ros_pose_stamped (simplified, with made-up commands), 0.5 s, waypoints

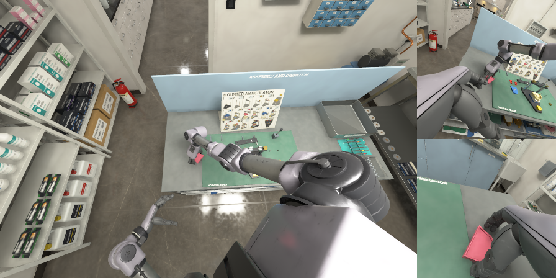R 444 -198 20, -10 -8 -99, -9 99 -7, 78, tips 15 0 125, 25 93 125, 5 93 125, -11 40 66, -27 38 60. L 298 93 244, -50 -67 -55, -86 47 21, 96, tips 15 12 123, 26 -105 124, 5 -106 125, -16 -106 122, -40 -102 103. Base. Head -48 66. Camera 200 -44 962, 27 -30 -91, -74 -67 0
right_pose: {position: {x: 0.4443, y: -0.1977, z: 0.0200}, orientation: {x: 0.045, y: -0.997, z: 0.039, w: 0.049}}
right_gripper: {position: 0.0781}
right_thumb: {thumb_x: 0.0148, thumb_y: 0.0001, thumb_z: 0.1245}
right_index: {index_x: 0.0247, index_y: 0.0933, index_z: 0.1254}
right_middle: {middle_x: 0.0050, middle_y: 0.0932, middle_z: 0.1250}
right_ring: {ring_x: -0.0113, ring_y: 0.0400, ring_z: 0.0662}
right_little: {little_x: -0.0271, little_y: 0.0379, little_z: 0.0595}
left_pose: {position: {x: 0.2978, y: 0.0934, z: 0.2444}, orientation: {x: 0.490, y: -0.731, z: 0.156, w: 0.448}}
left_gripper: {position: 0.0960}
left_thumb: {thumb_x: 0.0150, thumb_y: 0.0120, thumb_z: 0.1231}
left_index: {index_x: 0.0259, index_y: -0.1055, index_z: 0.1244}
left_middle: {middle_x: 0.0050, middle_y: -0.1062, middle_z: 0.1253}
left_ring: {ring_x: -0.0161, ring_y: -0.1063, ring_z: 0.1217}
left_little: {little_x: -0.0397, little_y: -0.1020, little_z: 0.1032}
base: {forward: 0.0000, left: 0.0000, turn_left: 0.000}
head: {pan: -0.837, tilt: 1.152}

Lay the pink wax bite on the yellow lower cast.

right_pose: {position: {x: 0.4443, y: -0.1977, z: 0.0180}, orientation: {x: 0.045, y: -0.997, z: 0.039, w: 0.049}}
right_gripper: {position: 0.0786}
right_thumb: {thumb_x: 0.0150, thumb_y: 0.0007, thumb_z: 0.1245}
right_index: {index_x: 0.0244, index_y: 0.0935, index_z: 0.1253}
right_middle: {middle_x: 0.0050, middle_y: 0.0933, middle_z: 0.1250}
right_ring: {ring_x: -0.0113, ring_y: 0.0399, ring_z: 0.0663}
right_little: {little_x: -0.0274, little_y: 0.0379, little_z: 0.0589}
left_pose: {position: {x: 0.2974, y: 0.0941, z: 0.2439}, orientation: {x: 0.493, y: -0.729, z: 0.158, w: 0.447}}
left_index: {index_x: 0.0259, index_y: -0.1054, index_z: 0.1244}
base: {forward: -0.0004, left: -0.0002, turn_left: 0.000}
